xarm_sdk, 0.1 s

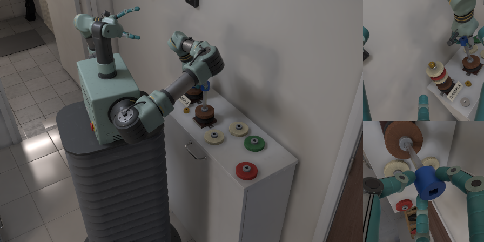R 456 129 216, 39 -16 -91, 84 -34 42, 35, tips 0 -21 147, 25 13 148, -25 12 148. L 239 382 421, 88 -47 -7, -47 -88 1, 142, tips 0 82 147, 71 -41 147, -71 -41 147. Base. Camera -183 -1300 1307, 27 72 -64, 93 -37 -2
right.set_servo_cartesian([456.5, 129.1, 216.1, 155.2, 0.0, 68.0])
right.set_gripper_position(208)
right.move_thumb(0.0, -20.9, 146.7)
right.move_index(24.9, 12.7, 148.1)
right.move_middle(-24.6, 11.9, 147.8)
left.set_servo_cartesian([239.4, 381.6, 421.3, 174.3, -85.9, -22.2])
left.set_gripper_position(850)
left.move_thumb(0.0, 82.0, 146.6)
left.move_index(71.1, -41.0, 146.5)
left.move_middle(-71.1, -41.0, 146.5)
base.move(0.0, 0.0, 0.0)

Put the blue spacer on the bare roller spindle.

right.set_servo_cartesian([456.2, 128.8, 210.7, 155.1, 0.0, 68.1])
right.set_gripper_position(119)
right.move_thumb(0.0, -21.4, 146.8)
right.move_index(5.2, 10.5, 141.2)
right.move_middle(-4.8, 9.9, 140.9)
left.set_servo_cartesian([239.3, 381.4, 421.4, 175.4, -86.0, -23.2])
